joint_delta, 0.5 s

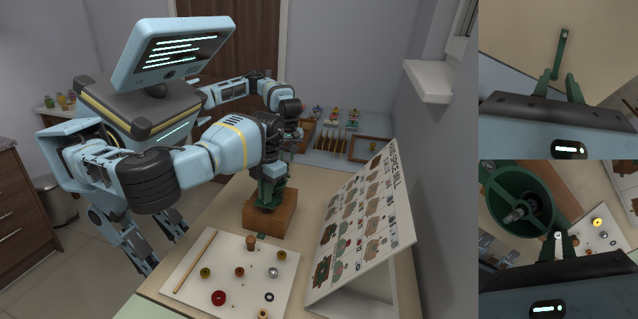R joints 130 22 -91 93 100 -92 11, 510 -65 128, 0 0 -100, 87 -49 0, 14. L joints 135 62 -108 112 95 -83 -21, 472 320 58, 0 0 -100, -94 -34 0, 30. Torso joints 372. Base. Camera 704 -645 577, -37 80 -48, 91 41 -3

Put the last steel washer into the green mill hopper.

R491504498506491510502486 L501500500500500500500500
